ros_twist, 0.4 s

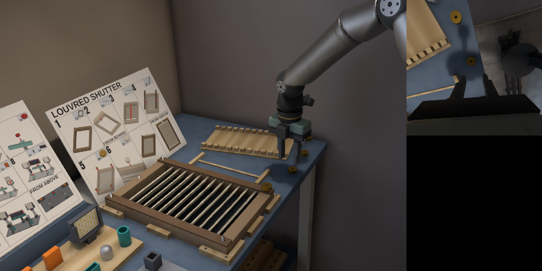R 497 -252 874, 0 0 -100, -99 17 0, 38. Base. Camera 116 687 1459, 52 -72 -45, -83 -55 -8

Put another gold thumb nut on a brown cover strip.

twist: {linear: {x: -0.003, y: -0.072, z: -0.059}, angular: {x: 0.00, y: 0.00, z: 0.10}}
gripper: {position: 0.038}
cmd_vel: {linear: {x: 0.000, y: 0.000}, angular: {z: 0.000}}
